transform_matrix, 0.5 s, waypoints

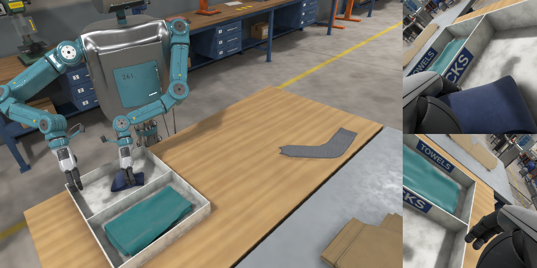R 449 -342 931, 0 0 -100, 100 0 0, 59, tips 15 10 125, 21 84 126, 4 84 125. L 410 -165 832, 0 0 -100, -99 13 0, 41, tips 15 -19 124, 21 -75 125, 4 -75 125. Base. Camera 1301 -170 1594, -77 29 -57, 41 91 -8
right matrix: -0.003 1.000 0.000 0.449 1.000 0.003 0.001 -0.342 0.001 0.000 -1.000 0.931; gripper: 0.059; thumb: 0.015 0.010 0.125; index: 0.021 0.084 0.126; middle: 0.004 0.084 0.125
left matrix: -0.134 -0.991 0.002 0.410 -0.991 0.134 -0.004 -0.165 0.003 -0.002 -1.000 0.832; gripper: 0.041; thumb: 0.015 -0.019 0.124; index: 0.021 -0.075 0.125; middle: 0.004 -0.075 0.125
base: 0.000 0.000 0.000

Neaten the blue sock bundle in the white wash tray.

right gripper: 0.060; thumb: 0.015 0.009 0.125
left matrix: -0.134 -0.991 0.002 0.410 -0.991 0.134 -0.003 -0.165 0.003 -0.002 -1.000 0.889; gripper: 0.058; thumb: 0.015 -0.008 0.124; index: 0.021 -0.085 0.125; middle: 0.004 -0.085 0.125
